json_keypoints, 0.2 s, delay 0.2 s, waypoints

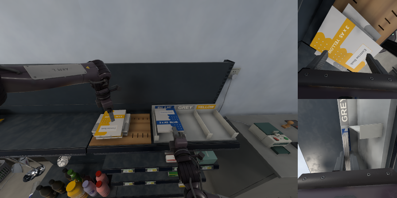R 492 -162 1127, 100 -1 -7, -7 0 -100, 11. L 585 211 1179, 0 0 -100, -84 -54 0, 100. Base. Camera 144 -5 1594, 81 -3 -58, -4 -100 0
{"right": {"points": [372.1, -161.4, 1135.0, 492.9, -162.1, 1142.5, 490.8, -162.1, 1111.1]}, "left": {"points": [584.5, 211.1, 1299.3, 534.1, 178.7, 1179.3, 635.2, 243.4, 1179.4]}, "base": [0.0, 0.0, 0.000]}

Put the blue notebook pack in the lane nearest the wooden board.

{"right": {"points": [377.1, -161.6, 1110.0, 497.5, -162.3, 1111.8, 496.1, -162.3, 1091.8]}, "left": {"points": [585.5, 209.9, 1299.4, 574.0, 150.9, 1179.4, 596.7, 268.8, 1179.4]}, "base": [0.1, 0.0, -0.001]}
